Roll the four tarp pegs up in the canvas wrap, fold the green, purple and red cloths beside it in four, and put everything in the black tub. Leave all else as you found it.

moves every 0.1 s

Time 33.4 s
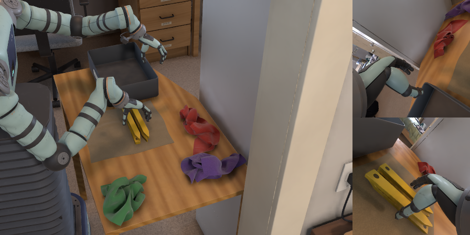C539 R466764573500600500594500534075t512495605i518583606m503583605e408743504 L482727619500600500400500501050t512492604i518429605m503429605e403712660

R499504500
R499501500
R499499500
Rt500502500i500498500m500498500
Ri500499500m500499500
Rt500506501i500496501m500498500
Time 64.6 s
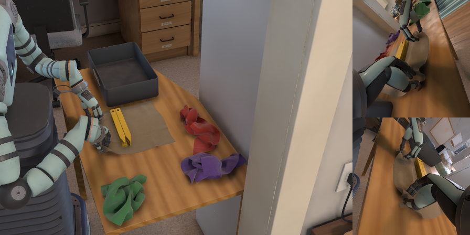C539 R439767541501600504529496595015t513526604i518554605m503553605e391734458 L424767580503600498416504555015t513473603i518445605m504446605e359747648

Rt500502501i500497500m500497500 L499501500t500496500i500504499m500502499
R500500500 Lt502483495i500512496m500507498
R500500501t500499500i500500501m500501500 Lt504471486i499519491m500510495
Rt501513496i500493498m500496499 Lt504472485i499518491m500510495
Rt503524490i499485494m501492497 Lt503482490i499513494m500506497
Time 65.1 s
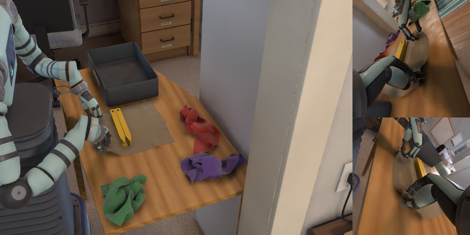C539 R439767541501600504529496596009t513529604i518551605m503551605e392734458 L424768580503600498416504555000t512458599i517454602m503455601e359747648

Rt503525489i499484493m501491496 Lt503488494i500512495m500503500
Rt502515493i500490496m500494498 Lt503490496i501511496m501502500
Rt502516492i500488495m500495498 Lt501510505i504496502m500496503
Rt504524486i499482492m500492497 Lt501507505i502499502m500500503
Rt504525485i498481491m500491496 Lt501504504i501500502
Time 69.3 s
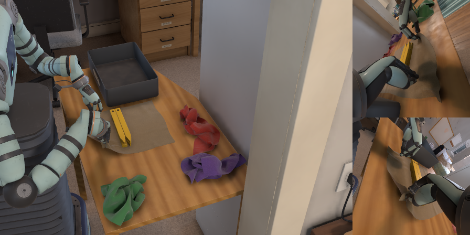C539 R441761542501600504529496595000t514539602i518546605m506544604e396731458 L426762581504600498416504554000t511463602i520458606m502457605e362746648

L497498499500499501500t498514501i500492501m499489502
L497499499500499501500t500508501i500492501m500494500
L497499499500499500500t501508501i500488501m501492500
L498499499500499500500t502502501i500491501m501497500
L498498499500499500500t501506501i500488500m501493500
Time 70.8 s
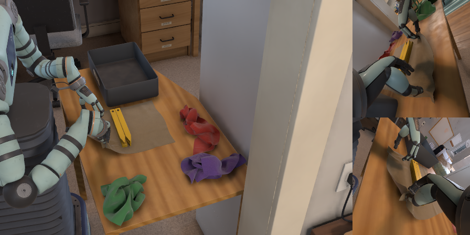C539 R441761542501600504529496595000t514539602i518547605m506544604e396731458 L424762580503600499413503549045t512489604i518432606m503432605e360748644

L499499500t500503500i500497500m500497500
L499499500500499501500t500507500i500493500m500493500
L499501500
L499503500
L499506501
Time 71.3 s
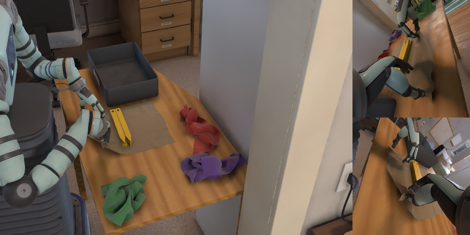C539 R441761542501600504529496595000t514539602i518547605m507544604e396731458 L424763580502600499412502548059t512496605i518425606m503424605e359748644

L499508501
L499508500
L499507500
L499504500
hold
L499501501t501497500m500501500
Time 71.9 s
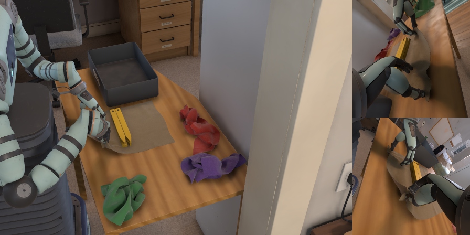C539 R441761542501600504529496595000t514539602i518547605m507544604e396731458 L424767580501600500412502548060t512497604i518424606m503424605e358748645

Lt501491500i500504500m500503500
Lt501484500i500508500m500505500
Lt501483500i500509500m500506500
L500501500t501483498i500509499m500507499
Lt501489498m500506499
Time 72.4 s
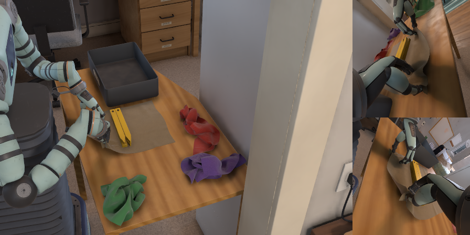C539 R441761542502600504529496595000t514539602i518547605m507544604e396732458 L424767580501600500412501548039t513483604i518434605m503431605e358748645

Lt501495499
L501501500t500504501i500498501m500500501
L501500499t500510502i500496501m500498501
Lt500511501i500495500m500497500
L501501500t500509501i500497500m500499500
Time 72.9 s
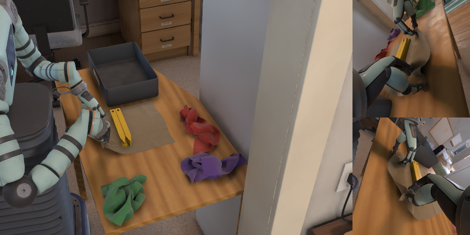C539 R441761542501600504529496595000t514539602i518547605m507544604e396732458 L425767580502600499412502547038t513483604i518433605m503432605e359748644

L501501499t500508500i500499500
L501501499i500502500m500503500
L502501499
Lt500497500m501500500
Lt500491500i500503500m500501500
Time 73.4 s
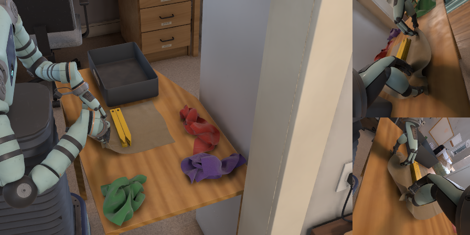C539 R441761542501600504529496595000t514539602i518547605m507544604e396732458 L426767579501600500412501548042t513489604i518434605m503434605e360748643

Lt501486499i500506500m500502500
Lt501487498i500506499
Lt501492499m500503500
Lt500497500m500503500
Ri498478488 Lt500501501i500500501m500502500
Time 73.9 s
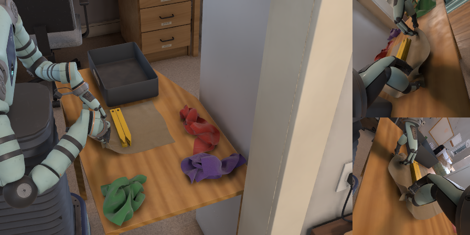C539 R441761542501600504529496595000t514539602i518547605m507544604e396732458 L426767579502600499412502548024t513476603i518440605m503438605e360748643

Lt499502501
hold
Lm500501500
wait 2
Lt500502501
L500501500t500503501i500499500
Lt500505501
L500500500t500506501i500498500
Lt500507501
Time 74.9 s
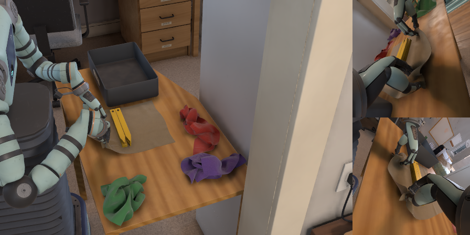C539 R441762542501600504529496595000t514539602i518547605m507544604e396732458 L427767579502600499412502548027t513478604i518439605m503439605e361748643

hold
Li500502500m500502501
Li500502500
Lt499500500i500503500m500502500
Lt500496499
L500500501t501488498i500507499m500503499
Lt502482495i500511497m500506498
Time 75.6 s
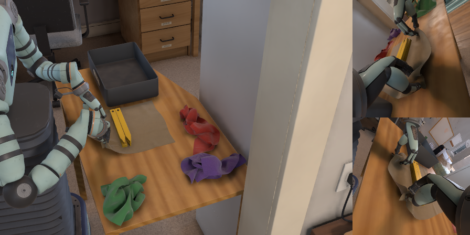C539 R441761542501600504529496595000t514539602i518547605m507544604e396732458 L427767579502600499412502548022t513477604i518443605m503442605e361748643

L499500500t501485496
Lt500494499i500504499
Lt499502502i500499501m500501501
Lt499505502i500498501m500500501
Lt499506502i500498501
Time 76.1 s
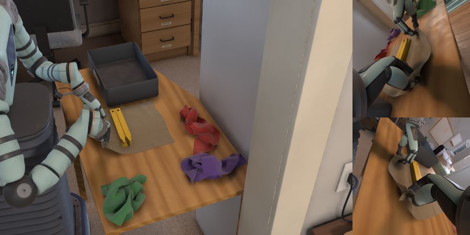C539 R441761542501600504529496595000t514539602i518547605m507544604e396731458 L427767578502600499412502548006t513467602i518450604m503446604e361748643

Lt500506502i500498501m500500501
Lt500507502i500498501
Lt500504502i500500501m500501501
Lt500498500i500501500
L499499501t501490497i500506498m500503499
Lt501486495i500509497m500505498
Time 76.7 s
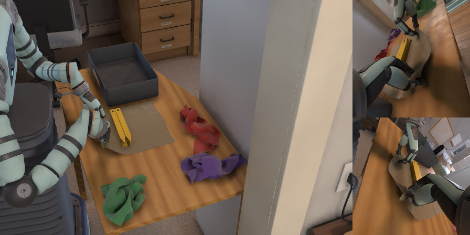C539 R441761542501600504529496595000t514539602i518547605m507544604e396732458 L427767579502600499412502548007t513468603i518450605m503447605e361748643

hold
Lt501489495i499507497m500504498
L499499500i499508497m500503499
Lt502489496i499509497
hold
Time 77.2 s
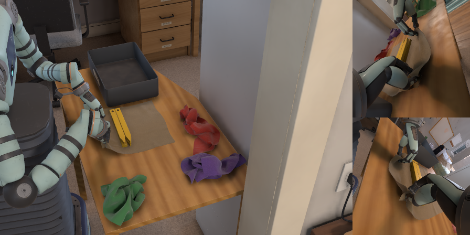C539 R441761542501600504529496595000t514539602i518547605m507544604e396731458 L427767579502600499412502548000t513462602i517452604m503452603e361748643

Lt502489495m500503499
Lt502488495i500511496
hold
Lm501503499
hold
hold
Lm500504499
hold
L499499500t501487494
hold
Li498512495
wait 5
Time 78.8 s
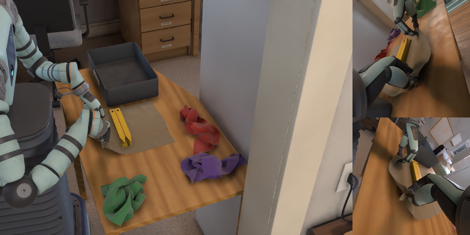C539 R441761542501600504529496595000t515539602i518547605m507544604e396731458 L427767578502600499412502548000t513462602i517452605m504453604e361748643

R499499501500500501500 L500495501499500501500
R499498501499500502500 L500492501499500502500
R500498501499500503500 L501491502499500502500
R501498501499500503500 L503491502499500503500
R502497501499500503500 L503490502499500503500
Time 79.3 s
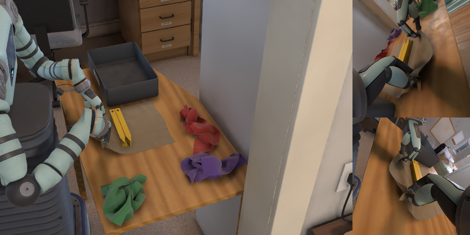C539 R441761542497600503530498595000t515539602i518547605m507544604e398731458 L428764579498600498412499548000t513462602i517452605m504453604e363748642

R502497501499500503500 L503490502499499503500
R502496501499500504500 L504490503499499504500
R504493502498500504500 L505490503498500504500
R506491503498500505500e516495506 L506490503498500504500
R507490504498500505500e517495507 L507489504498500505500
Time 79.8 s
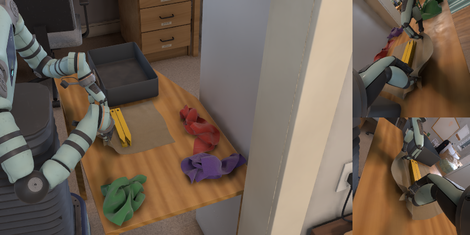C539 R444759543490599500530503595000t515539602i518547605m507544604e405728460 L430759580491599495412494547000t513462602i517452605m504453604e368747641

R507489504498500505500 L507489504498500505500
R508489504498500505500 L508490504498500505500
R510490505498500505500 L509492504498500506500
R511492505498500506500 L510492505498500506500
R512492506498500506500 L512492506498500506500
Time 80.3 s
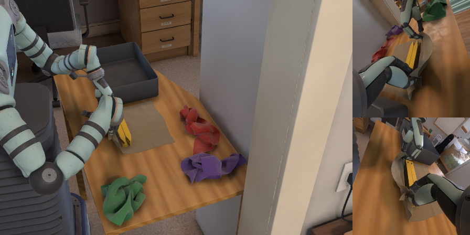C539 R448755545481598497529509595000t515539602i518547605m507544604e415724464 L435755582481598492413487548000t513462602i517452605m504453604e376744641

R513493506498500506500 L513493506498500506500
R512495506498500506500 L513495506498500506500
R512496505498500506500 L512496506498500506500
R512497505498500506500 L511498505498500506500
R511499505498500506500 L511499505498500505500
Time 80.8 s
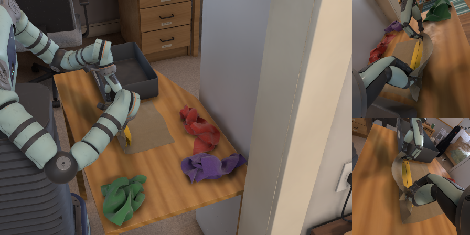C539 R456752548468594492527517595000t515539602i518547605m507544604e424719470 L442753585468594487415478548000t513462602i517452605m504453604e385739642

R510501504498500505500 L511500504498500505500
R510501504498500505500 L510502504497500505500e508496496
R509502504498500505500 L509502504497499505500e507497495
R508503504498500505500 L508502504498499505500
R507503503498500505500 L507503503498500505500
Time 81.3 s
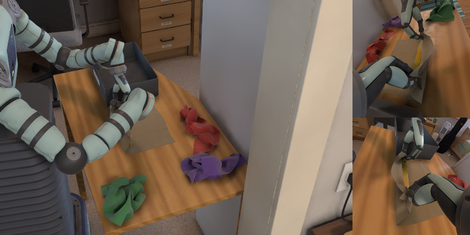C539 R461754550458590489525524594000t515539602i518547605m507544604e430717476 L448754587458589483418471549000t513462602i517452605m504453604e389737641

R506503503498500505500 L506503503498500505500
R505504503498500504500 L505505503499500504500
R505505502498500504500 L505506503499500504500
R504506502498500505500 L504506502498500505500
R503506502498500504500 L503506501498500505500
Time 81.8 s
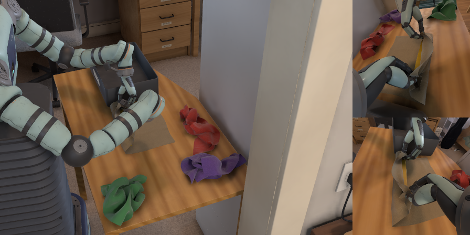C539 R464757551450585486523529593000t515539602i518547605m507544604e433716482 L451757588451585481421466550000t513462602i517452605m504453604e392735640

R501503501499500502500 L501503501
R500500501 L500500501
hold
hold
hold
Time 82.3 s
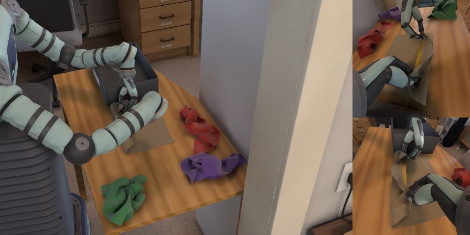C539 R465759551447584485522531593000t515539602i518547605m507544604e434716484 L452759588448583479422464551000t513462602i517452605m504453604e393735640

hold
hold
Lt502492497i500509497m500502499
Lt501503500i500502499m500498500
Lt500511502i500497500m500495501
Lt500512502i500496500m500495501
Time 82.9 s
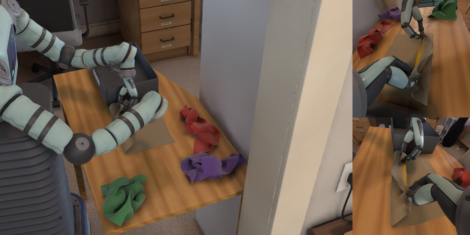C539 R465759551447584485522531593000t515539602i518547605m507544604e434716484 L452759588448583480422464551004t513468603i518451604m503450605e393735640

Lt500510502i500495501
L499498500i500496501m500496501
Lt500504501i500496501m500494501
L500498501t500503500i500497500m500494501
Lt500502500m500494501
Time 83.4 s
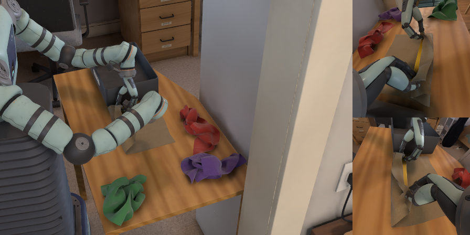C539 R465759551447584485522531593000t515539602i518547605m507544604e434716484 L452758589448583480422464551019t513476605i518445605m504445605e393734640

L499498500
Lm500496501
Lt500503500i500497500m500494500
Lm500497500
L499497500t500503500m500500499
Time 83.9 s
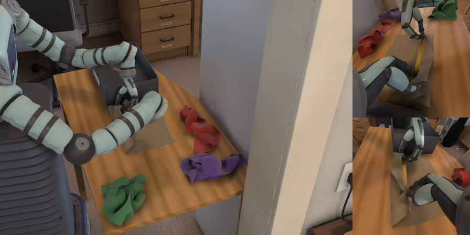C539 R465759551447584485522531593000t515539602i518547605m507544604e434716484 L452758588448583480422464551026t513479605i518442605m503439605e393734640

L499492501t500502500i500498500m500501500
L499487502t500502500i500498500
L499483502
L499480502t500502500m500499500
L499481502i500499500
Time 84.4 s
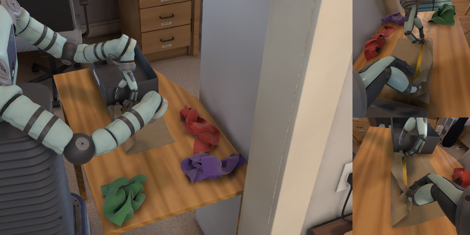C539 R465759551447584485522531593000t515539602i518547605m507544604e434716484 L452751589448583480422464551029t512481604i518440605m503440605e395732642

L499485501t501500500i500501500m500501500e505495501
L496491500504496496500t500499500i500501500m500501500e498502500
L492494498508492491500t500498500m500502500
L486496495509491489500t500495500i500502500
L482496492509491489500t500498500m500502500
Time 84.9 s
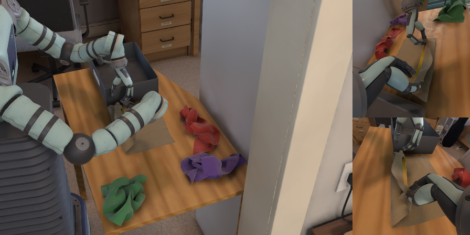C539 R465759551447584485522531593000t515539602i518547605m507544604e434716484 L448748588462591484412470537024t513479605i518442605m504441605e393733644

L479497491509491489500t500496499i500503499
L478497490509491489500t500499500i500501500
R499499500 L477497489509490490500t500497500i500501500m500501500e491509493
L478497489509490490500t500500501i500500501m500502500
L481498489509491489500t500498500i500501500
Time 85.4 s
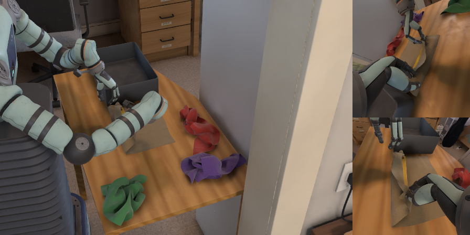C539 R465759551447584485522531593000t515539602i518547605m507544604e434716484 L439747583481598494403483518020t513476604i518443605m504443605e387738642

L484499490508491490500t500492498i500505499m500504499
L487502491505491493500t500498500i500501500m500501500
L490505492502492495500t500495499i500503500m500501500
L492509492500493496500t500503501i500500501m500501501
L493514493500493496500t500499500i500501500m500501500
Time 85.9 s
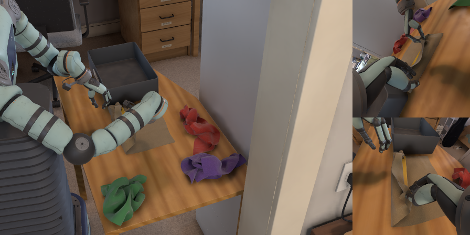C539 R465759551447584485522531593000t515539602i518547605m507544604e434716484 L433750578496600500400496499013t513472604i518446605m504446606e383742636

L494517493500493496500t501492498i500505499m500504499
L495518493500493497500t500499500i500502500m500501500
L497511496500496498500t500495499i500505499m500503499
Lt499505501i500499500m500500501
hold
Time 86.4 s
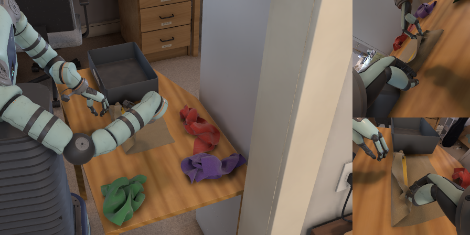C539 R465759551447584485522531593000t515539602i518547605m507544604e434716484 L431757575500600500400500492006t513468603i518451605m504449605e380743636

Li500498501m500499500
hold
Rt502519490i499483492m497493496
Rt499504498i499493497m497499498
Rt499492503i501501500m498504501
Rt500490503i502501500m499506501 L499499500
